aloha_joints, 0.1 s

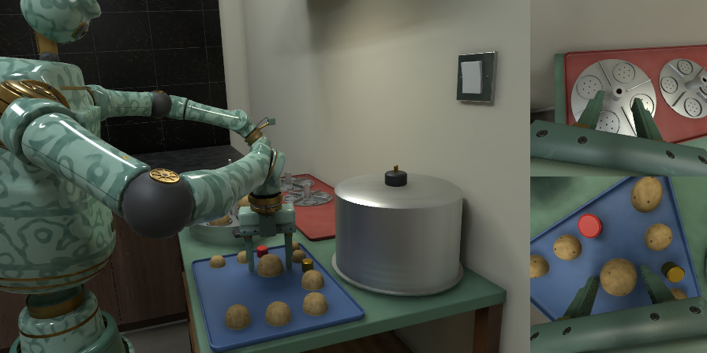R joints 66 48 -69 103 103 -109 11, 476 -249 22, 0 0 -100, 97 -26 0, 66. L joints 93 48 -104 60 116 -39 -5, 704 383 85, 60 -22 -77, -35 -94 0, 44. Torso joints 298. Base. Camera 279 -996 399, 25 94 -24, 96 -27 -6
[1.629, 0.844, -1.815, 1.054, 2.024, -0.674, -0.092, 0.40, 1.146, 0.842, -1.208, 1.799, 1.798, -1.903, 0.190, 0.60, 0.298, 0.000, 0.000, 0.000]

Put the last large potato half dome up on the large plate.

[1.629, 0.844, -1.815, 1.054, 2.024, -0.674, -0.092, 0.40, 1.146, 0.843, -1.209, 1.801, 1.800, -1.904, 0.192, 0.24, 0.298, 0.000, 0.000, -0.001]
